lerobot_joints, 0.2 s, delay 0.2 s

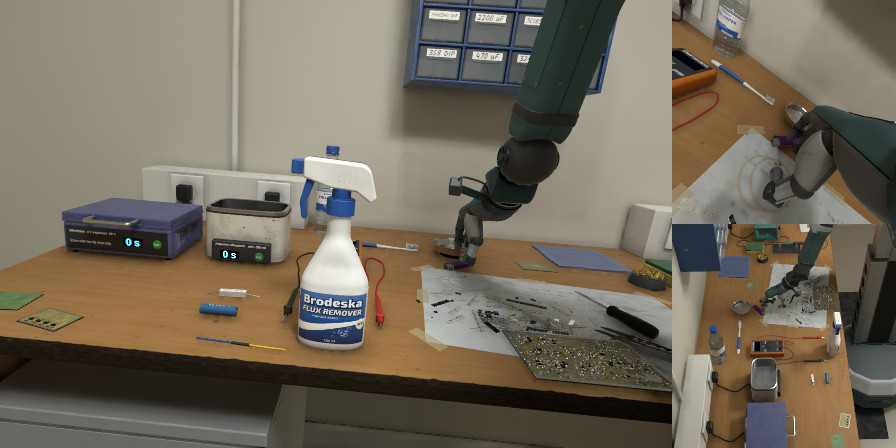R joints 84 82 81 -24 12, 146 -595 42, 13 -8 -99, -6 -100 7, 30, tips 16 16 107, 16 78 108, 6 43 74. Torso joints 816. Camera 351 114 259, 4 -97 -24, -100 -6 7
{"j1.pos": 84.0, "j2.pos": 82.2, "j3.pos": 80.9, "j4.pos": -23.9, "j5.pos": 12.0, "grip.pos": 31, "thumb_x.pos": 15.7, "thumb_y.pos": 15.7, "thumb_z.pos": 107.1, "index_x.pos": 16.0, "index_y.pos": 78.1, "index_z.pos": 107.8, "middle_x.pos": 6.1, "middle_y.pos": 43.5, "middle_z.pos": 74.1, "t1.pos": 816.5}

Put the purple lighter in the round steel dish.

{"j1.pos": 83.9, "j2.pos": 83.6, "j3.pos": 75.2, "j4.pos": -20.1, "j5.pos": -5.8, "grip.pos": 31, "thumb_x.pos": 15.6, "thumb_y.pos": 15.7, "thumb_z.pos": 106.6, "index_x.pos": 15.4, "index_y.pos": 77.9, "index_z.pos": 107.3, "middle_x.pos": 6.1, "middle_y.pos": 43.6, "middle_z.pos": 74.0, "t1.pos": 816.5}
